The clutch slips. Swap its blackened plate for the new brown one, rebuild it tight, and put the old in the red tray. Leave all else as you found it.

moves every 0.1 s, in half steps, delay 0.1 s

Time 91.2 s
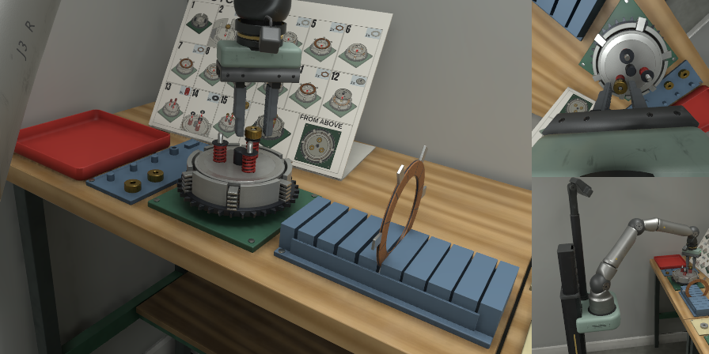C525 R500569432500600500401500489032e459493353

R498500501500562500500
R500500500500520500500
hold
hold
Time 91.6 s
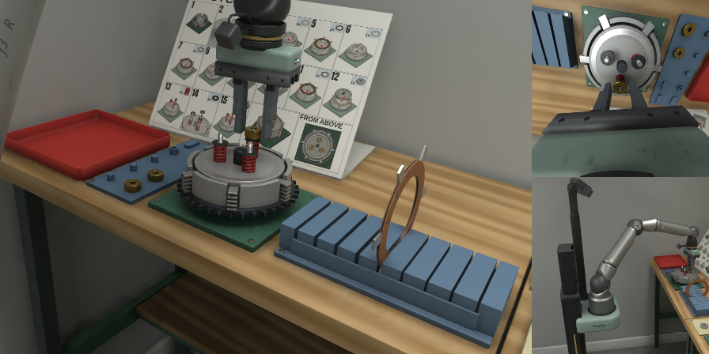C525 R500569432500600500408500538032e455494355

R500500500500500500468
hold
hold
hold
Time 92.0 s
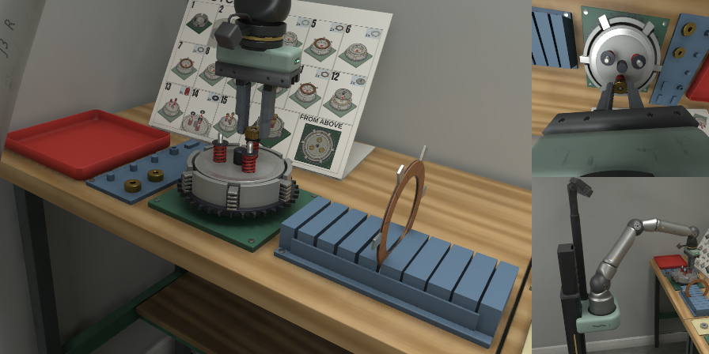C525 R500569432500600500408500538024e455494355

R500500500500492500500
R500500500500452500500
R500500500500410500500
R500500500500392500500
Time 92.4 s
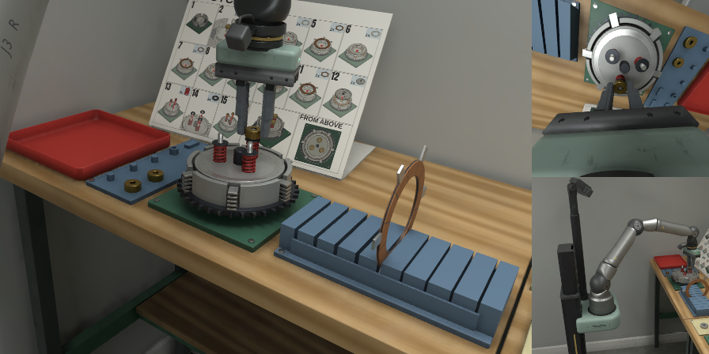C525 R500569432500600500401500513024e456494354

R500500500500390500500
R500500500500388500500
R500500500500388500500
R500500500500388500500
